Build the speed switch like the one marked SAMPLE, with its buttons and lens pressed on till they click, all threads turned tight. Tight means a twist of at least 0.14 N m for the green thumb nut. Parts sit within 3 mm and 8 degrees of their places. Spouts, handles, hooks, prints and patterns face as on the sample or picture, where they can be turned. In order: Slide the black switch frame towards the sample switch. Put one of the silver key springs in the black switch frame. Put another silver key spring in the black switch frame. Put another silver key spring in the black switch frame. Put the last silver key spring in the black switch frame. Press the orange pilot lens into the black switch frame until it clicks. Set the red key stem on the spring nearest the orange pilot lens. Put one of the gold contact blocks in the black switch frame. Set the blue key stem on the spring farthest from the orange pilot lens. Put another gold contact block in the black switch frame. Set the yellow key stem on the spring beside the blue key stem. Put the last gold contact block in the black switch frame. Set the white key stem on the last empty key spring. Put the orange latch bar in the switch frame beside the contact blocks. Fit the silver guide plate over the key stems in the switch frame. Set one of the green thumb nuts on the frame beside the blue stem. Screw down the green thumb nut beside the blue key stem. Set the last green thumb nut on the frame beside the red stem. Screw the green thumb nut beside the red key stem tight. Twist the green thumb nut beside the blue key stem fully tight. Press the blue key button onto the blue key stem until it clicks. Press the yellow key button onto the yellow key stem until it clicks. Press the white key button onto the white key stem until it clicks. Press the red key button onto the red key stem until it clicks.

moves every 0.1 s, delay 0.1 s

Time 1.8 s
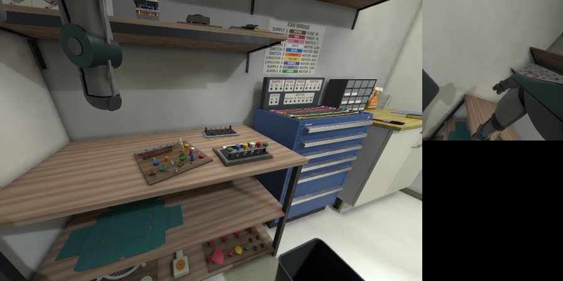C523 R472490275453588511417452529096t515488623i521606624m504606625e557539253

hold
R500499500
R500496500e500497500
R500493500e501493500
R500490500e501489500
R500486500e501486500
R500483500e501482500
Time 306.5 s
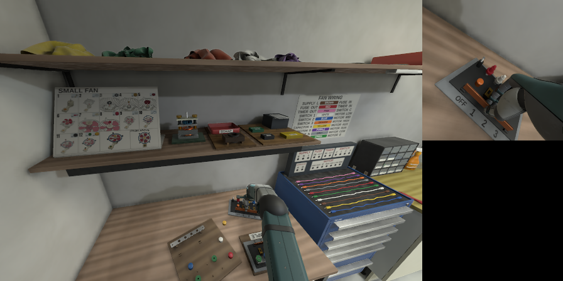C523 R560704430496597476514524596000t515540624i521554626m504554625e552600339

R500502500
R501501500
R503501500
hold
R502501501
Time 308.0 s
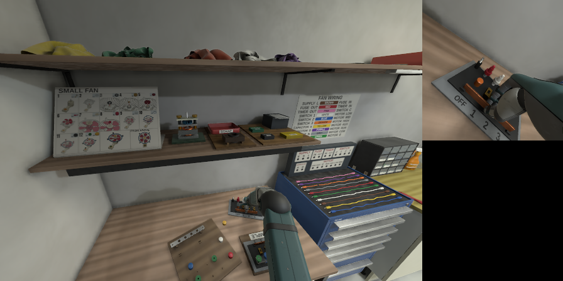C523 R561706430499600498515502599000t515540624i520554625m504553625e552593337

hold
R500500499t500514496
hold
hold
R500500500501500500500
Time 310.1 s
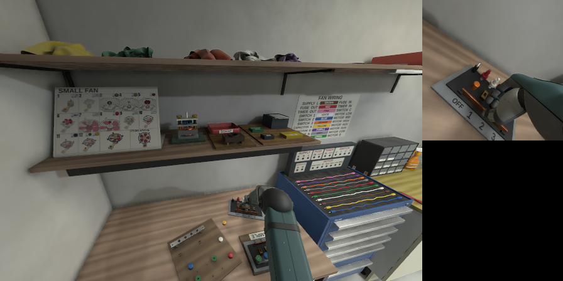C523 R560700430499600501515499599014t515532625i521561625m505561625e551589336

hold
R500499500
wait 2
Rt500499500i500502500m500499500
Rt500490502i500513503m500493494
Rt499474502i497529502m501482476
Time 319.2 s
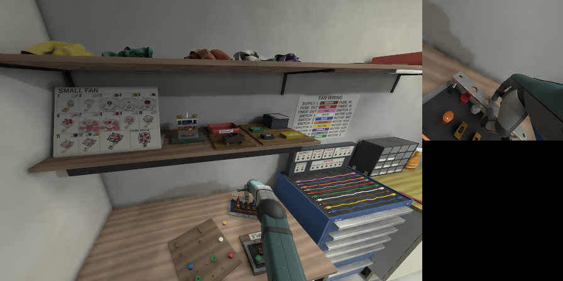C523 R564695450498600500516500599010t518529607i518563608m506545563e552606341

R499503499
R499505499
R499507500
R500507500500501500500
hold
R500501500500500500500
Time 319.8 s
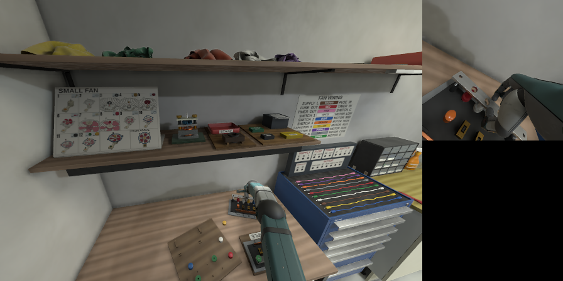C523 R563698450498600500517500599010t518529607i518563608m506545563e552608341

hold
hold
hold
R501502499
R501504499
R501505500
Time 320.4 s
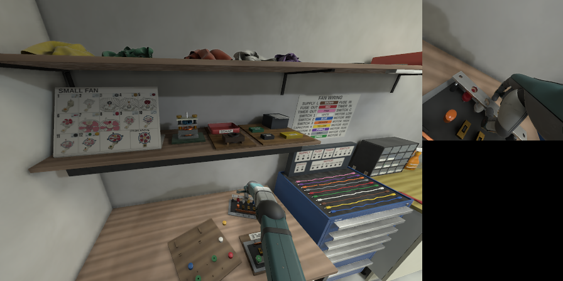C523 R563698450498600500517500599010t518529607i518563608m506545563e552608342

R500504500
R500504500
R500504500
R500503500
hold
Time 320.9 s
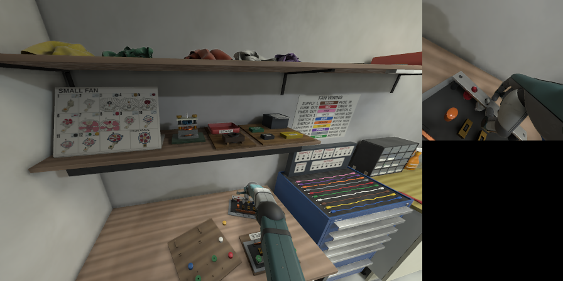C523 R564701450498600500517500599010t518529607i518563608m506545563e553610342

hold
R500504500
R500508500
R501507500
R501508500
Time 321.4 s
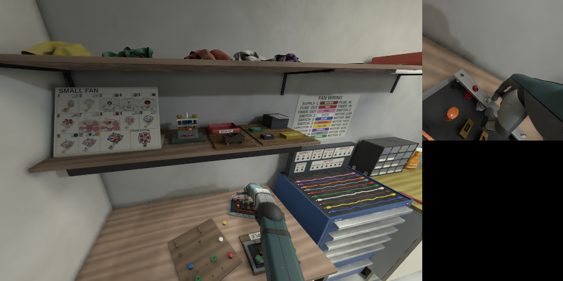C523 R564702451498600501517500599010t518529606i518564608m506545563e553611342

R500508499
R500508499
hold
hold
hold
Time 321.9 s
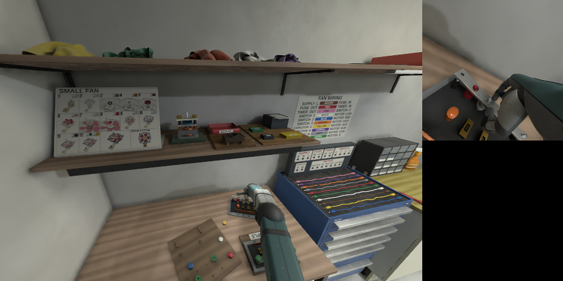C522 R564702451498600501517499599010t518529606i518564608m506545563e553612343

hold
hold
hold
hold
hold
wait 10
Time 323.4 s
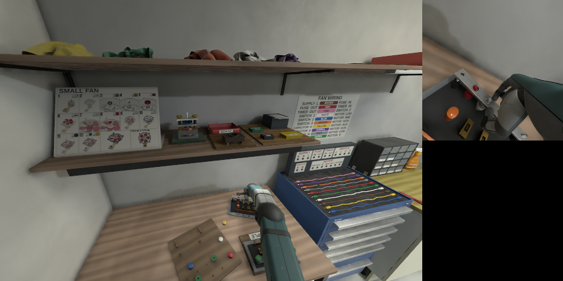C522 R564702451498600501517499599010t518529606i518564608m506545563e553612342

hold
hold
hold
hold
hold
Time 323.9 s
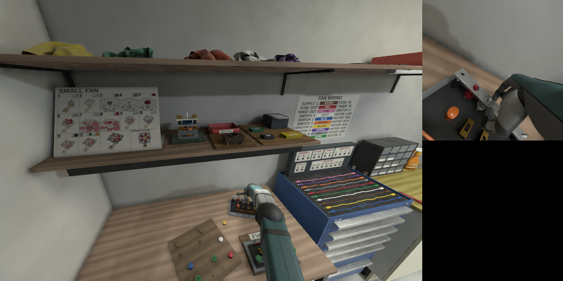C523 R564702451498600501517499599010t518529606i518564608m506545563e553612342

hold
hold
hold
R500495500
R500493500
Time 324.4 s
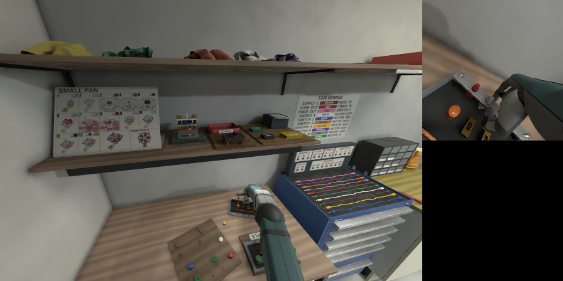C523 R564704450498600500517500599010t518529607i518563608m506545563e553613342

R500494500
R500496500
hold
hold
R501499500
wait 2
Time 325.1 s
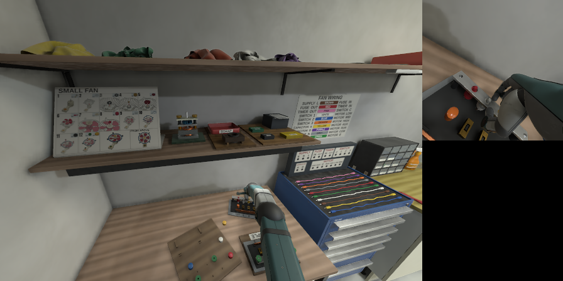C523 R564702450498600500517500599010t518529607i518563608m506545563e553611342

hold
R500502500
R500505500
R500507500
R500506500
R500504500
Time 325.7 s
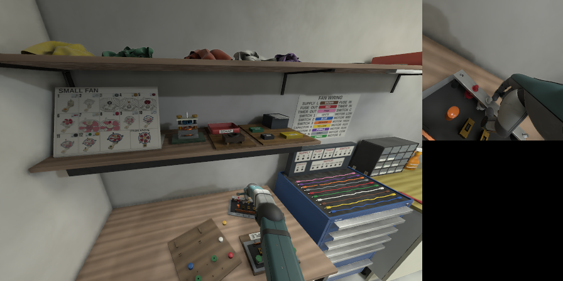C523 R564703450498600500517500599010t518529607i518563608m506545563e553612342

hold
hold
hold
Rt498503498i501493496
hold
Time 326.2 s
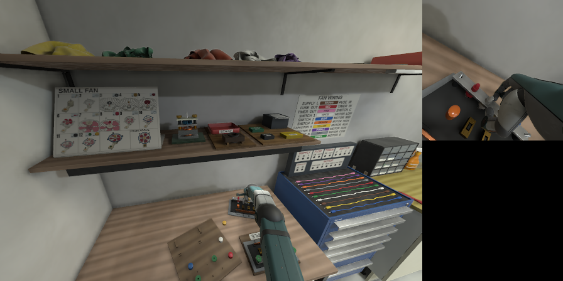C523 R564704450498600500517500599010t518529607i518563608m506545563e553613342

hold
hold
Rt500502499i501496499
Rt500500499i500500501
Rt500498500i500502500
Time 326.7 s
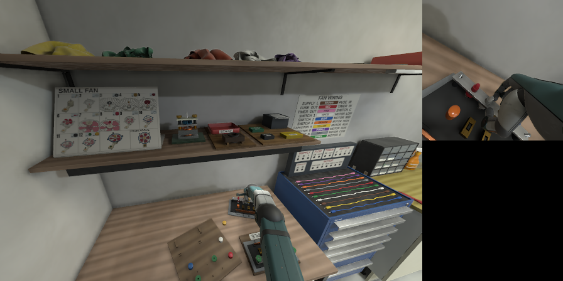C523 R564704450498600500517500599010t518529607i518563608m506545563e553613342

Rt499495500i499505499
Rt499494500i499508499m500499503
Rt499496500i499506500m500499507
Ri500503500m500499509
hold
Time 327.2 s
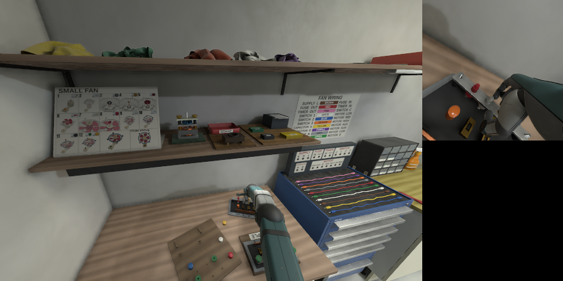C523 R564704450498600500517500599019t517523607i517570608m506544565e553613342

R500496500m500500505
R500489500
R500480499
R500472499m500500501
R500471500
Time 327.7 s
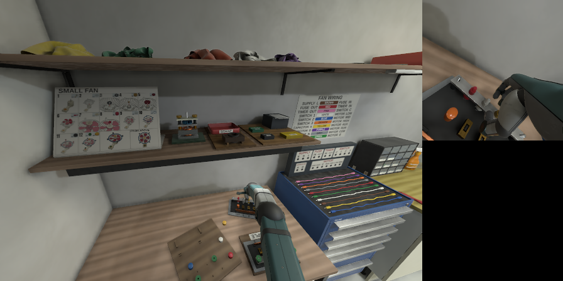C523 R564700450498600501517500599020t517523607i517571608m506543574e553610342

R500477500
R500487500
R500495500
hold
hold
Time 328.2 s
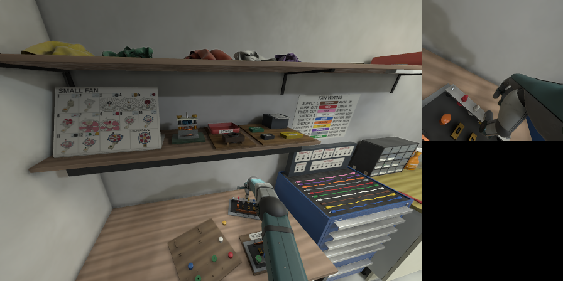C523 R564690450498600500517500599019t517523607i517571608m506543574e552603340

hold
Rt501499504i499503506
Rt501490513i497514515
Rt502477517i498527516
Rt498469512i500529509
Rt498475504
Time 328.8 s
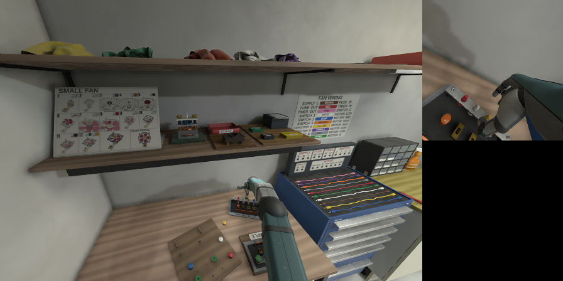C523 R564690450498600500517500599045t518508622i514592625m506543574e552603340

Rt498487499i501508498
Rt499495498
Rt499498499
Ri500503499
R500499499t500508502i500496501
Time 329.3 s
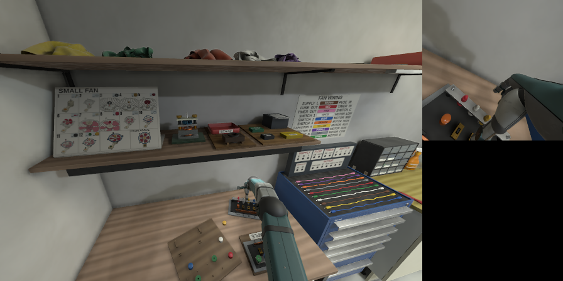C523 R564690450498600500517500599069t515488623i515602625m506543574e552603340

R494500491500499500500t500518502i500488501
R487500480500498500500
R479500468500497500500t500512500i500493499
R473500458500496500500t500510500i500494499
R469501454499495500500t500511499i500491499
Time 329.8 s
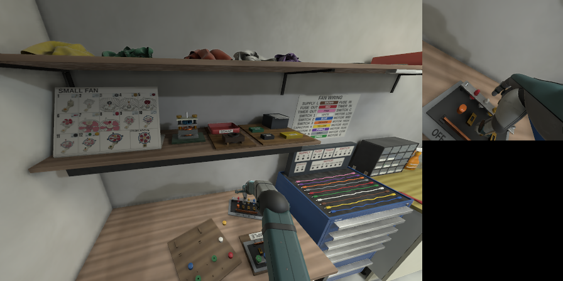C523 R557690440498600501514499599045t515506625i516589626m506543574e550592337

R468501452499495500500t500511500i500489500
R468501452499495500500t500509500i500488500
R469501453499494500500t500506500i500492500m500500499
R468502453499494500500t500499500i500497500m500501500
R467502453499494500500t500504499i500493499
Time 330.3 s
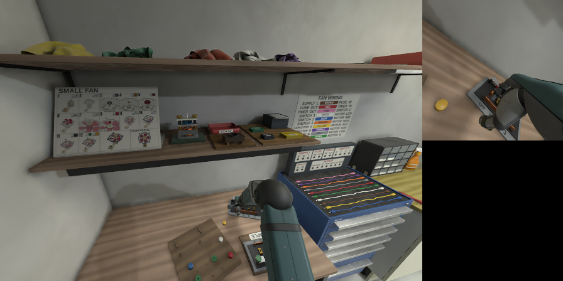C523 R541690414499600501504499600024t515520625i516574626m506543574e543573327

R467501453499493500500t502517496i502480495m500500498
R467501453499493500500t500504499i500495499m500499500
R467502452499492500500t500496501i499506501m500500501
R467502453499492500500
R467501453499491500500i499507501
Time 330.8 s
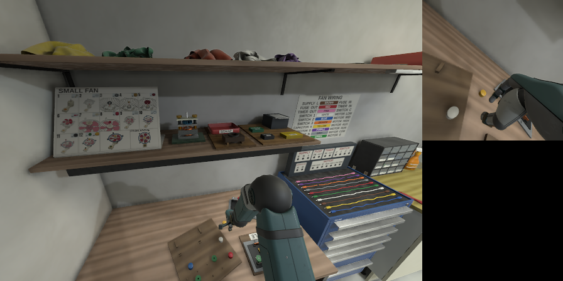C523 R524691388500600500490500600018t515523624i516569625m506543574e536562318

R467501453499490500500
R467503453500490500500
R468507455500490500500
R474522464499492500500
R482536476499494500500
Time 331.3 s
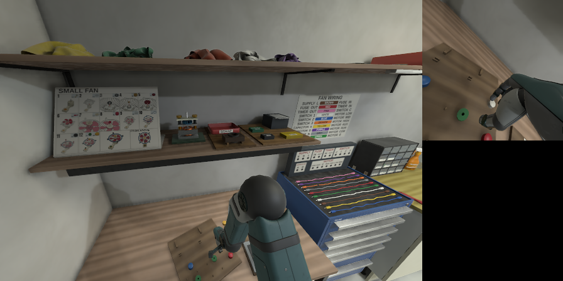C523 R507693364500600501472499596024t515520625i515573625m506544574e527557310

R490537488
R496527496
R498515499
R499507500
hold
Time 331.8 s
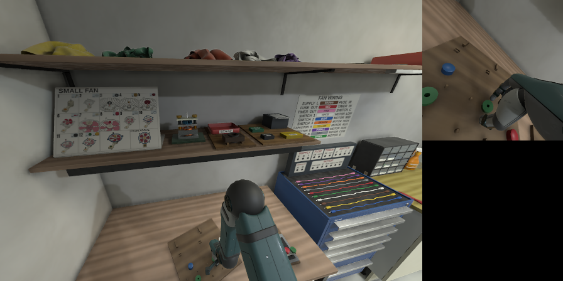C523 R504708359500600500469500595024t515520625i515573625m506544574e521568320

hold
R500500500
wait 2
R499500500t500504500i500497500
Rt500505500m500500499
R499501500t500506500i500496500m500499500
Rt500505500i500496500
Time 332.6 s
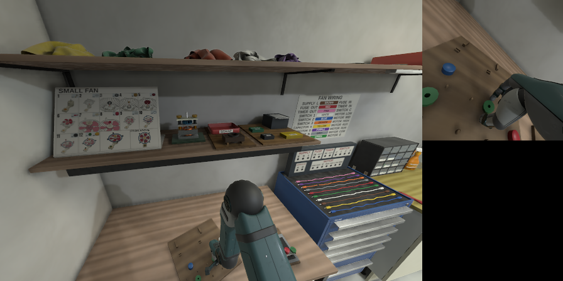C523 R504708359500600500469500595021t515522625i515572625m506544574e520568320

Rt500505500i500496500m500500501
Rt500505500i500496500
Rt500505500i500496500
Rt500502499i500498499
Rt500506498i501494498m500500498
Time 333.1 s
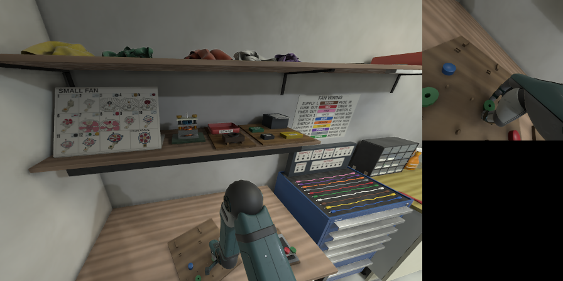C523 R503708359500600500469500595012t516529625i515568626m506543575e520568321

Rt500511497i501489497m500500497
Rt501512496i502488497m500500497
R500498500m500500497
R500490500t502512497m500500497
R502481502i501488497m500500497
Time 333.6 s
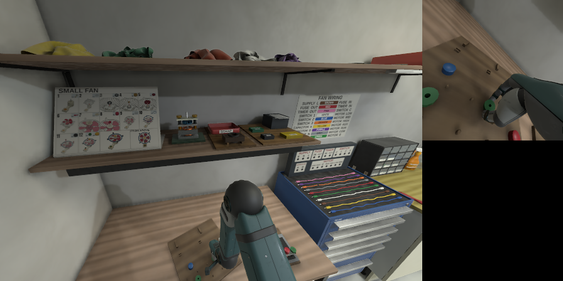C523 R503708359500600500469500595010t515530624i516566625m506544571e520568320

R512477512500503500500m500500497
R522479523500507500500
R531485531500510500500m500500497
R536490535500511500500
R538492538500510500500m500500497
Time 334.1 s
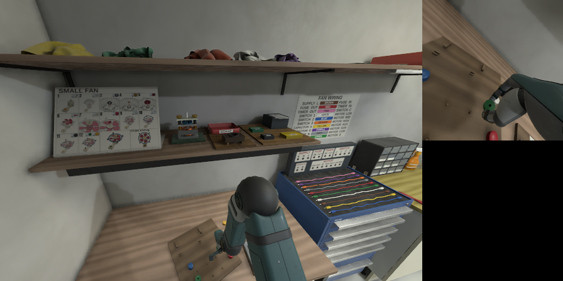C523 R513698370500600500480500598010t515530624i516566625m507544567e530561316

R539493538500510500500
R539494537501509500500
R539493537501509500500m500501498
R539493537500508500500
R539493537500508499500
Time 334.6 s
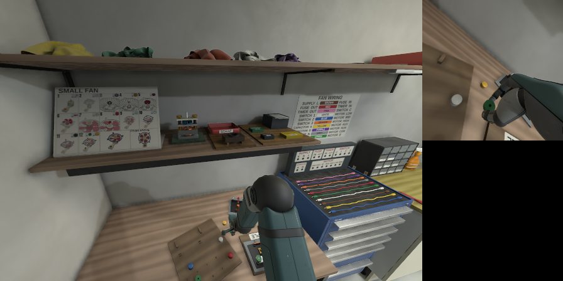C523 R531694388500600500496500600010t515530624i516566625m507544564e538563319

R539493537501507499500
R539494537501507500500
R539493537501507500500
R538493537501506500500
R538493536500506500500
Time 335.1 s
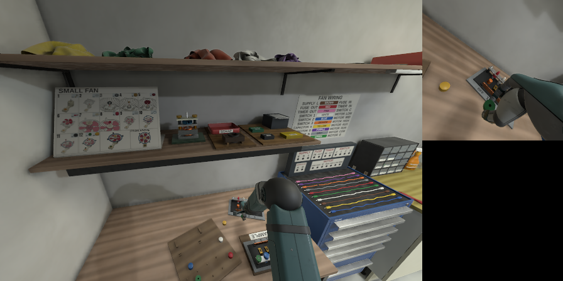C523 R552691409500600500510500599010t515530624i515566625m507545563e547570324

R538493536500505500500
R538493537501505499500
R537494536501505500500
R538493537501505500500
R538495536501504499500
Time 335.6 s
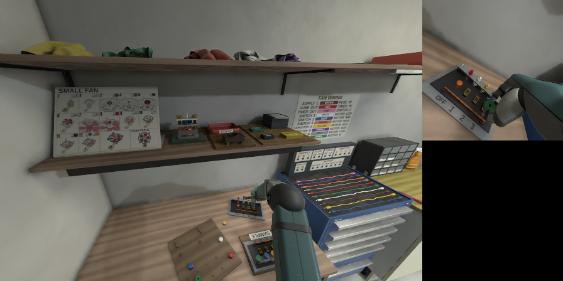C523 R572687429500600500520500598010t515530624i515566625m507545563e556581331

R535501534501504499500
R531509530501504500500
R519515519
R508516508
R501511502
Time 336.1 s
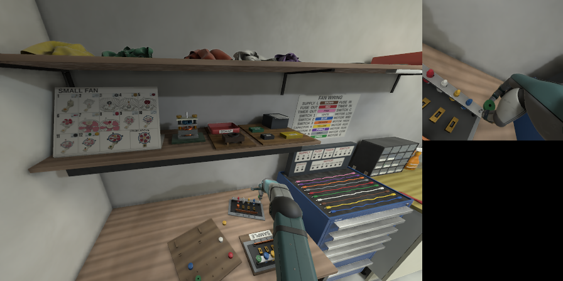C523 R588690445500600500527500596010t515530624i515566625m507545563e562601338

R500506500
hold
hold
R500500500
hold
hold
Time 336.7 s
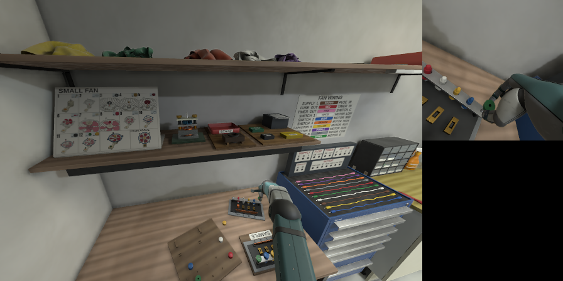C523 R588693445500600501527499596010t515530624i515566625m507545563e563604338

hold
R499502498
R498505496
R499507497t503511497
R500507499
R500508500
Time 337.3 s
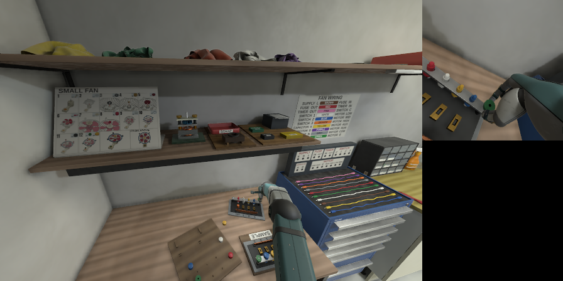C523 R588695444500600501527499596010t516530624i515566625m507545563e563604338

R500509500
hold
hold
R500502500t500511497
hold
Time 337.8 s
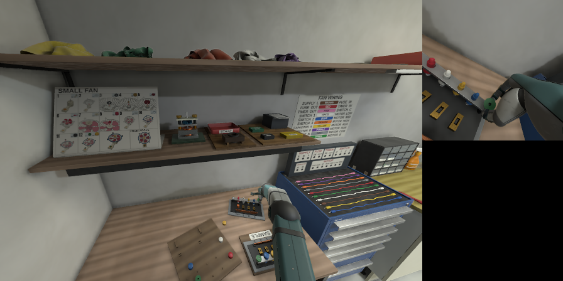C523 R588698444500600501527499596008t517531624i516563624m507545563e563606339

hold
R500497500
R500493500
R500491500
R500489500
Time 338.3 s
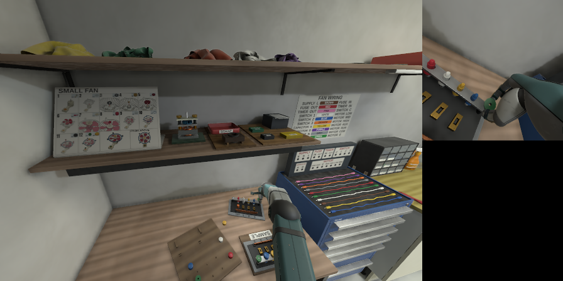C523 R588696444500600501527499596008t516532624i516563624m507545563e563605339

R502482498500501501500
R504477495500503502500
R510486486499508505500
R516501479498512507500
R519510477499514508500
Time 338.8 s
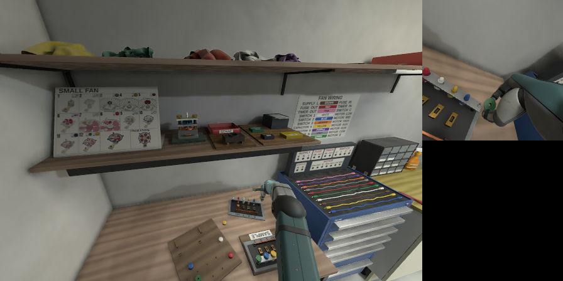C523 R591689440495600500535501594008t516532624i516563624m507545563e564597336

R519514476499515508500
R519515475500516509500
R519518476500516508500
R516526480500513507500
R512532485501510505500
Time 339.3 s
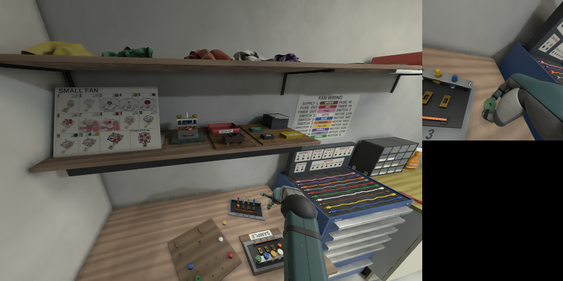C523 R600697428480598503559509580008t516532624i516563624m507545563e569593333

R506528492
R503520497500502501500
R501512499
R501506500
R500502500
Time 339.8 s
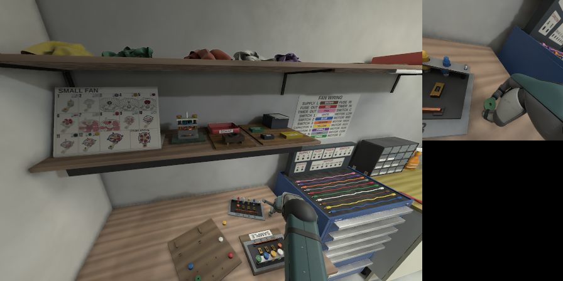C523 R602709424477597505564511576008t516532624i516563624m507545563e572599334

hold
hold
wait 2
R501503500
R501505500
R500504500
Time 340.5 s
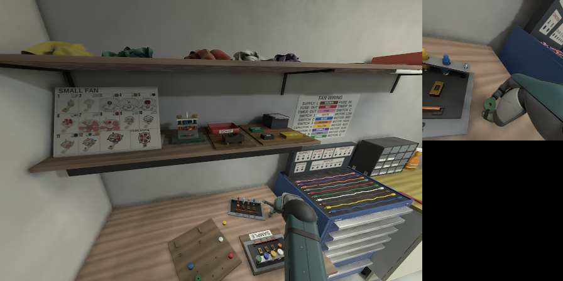C523 R602710424477597505564511576008t516532624i516563624m507545563e572601334

hold
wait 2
Rt501506499i501495499
Rt501500500i500499500
Rt500498500i500502500
Rt500496500i500504500
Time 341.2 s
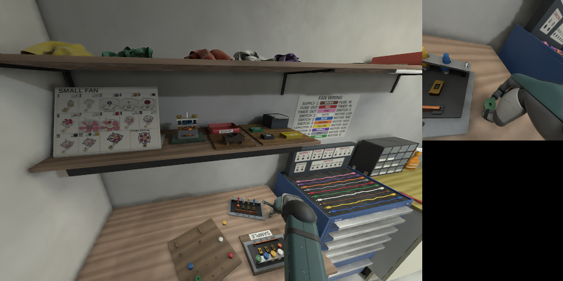C523 R602710425477597505564511576008t516531624i516564625m507545563e572601334

Rt500491500i500509500m500499503
Rt499491500i499509500m500499506
Ri499505500m500500507
Rm500500506
R500500500500498498500m500500506
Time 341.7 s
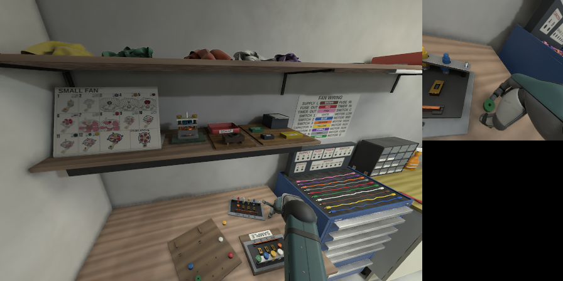C523 R602710425477597505564511576022t516521624i515573625m507544568e572601334

R500500501499494496500i500501500
R499500501499490494500
R499500501499487492500
R499499501499486490500
R499499502500486490500
